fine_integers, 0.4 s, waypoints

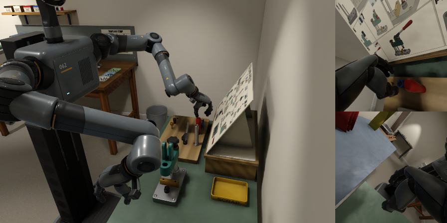R 499 -338 172, -9 11 -99, -98 -18 7, 56, tips 17 11 123, 27 83 125, 6 83 125, -13 40 67. L 573 336 110, -12 11 -99, -73 -68 1, 38, tips 17 -20 123, 26 -74 125, 6 -74 124, -13 -40 66. Base. Camera 865 -737 742, -36 80 -48, 92 39 -4
49908,-33828,17163,-23758,19970,2229,5572,1669,1051,12350,2680,8254,12479,560,8292,12470,-1311,4028,6656,57282,33558,11034,-28207,12354,2346,3752,1663,-1988,12334,2598,-7383,12481,560,-7398,12434,-1310,-4008,6621,0,0,0

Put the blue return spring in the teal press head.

49882,-33845,17146,-23758,19970,2233,5626,1675,1020,12350,2654,8276,12479,560,8342,12473,-1315,4028,6666,57379,33910,6963,-28514,11788,1807,3715,1667,-2132,12334,2593,-7236,12480,560,-7300,12432,-1318,-4006,6631,-2,0,0
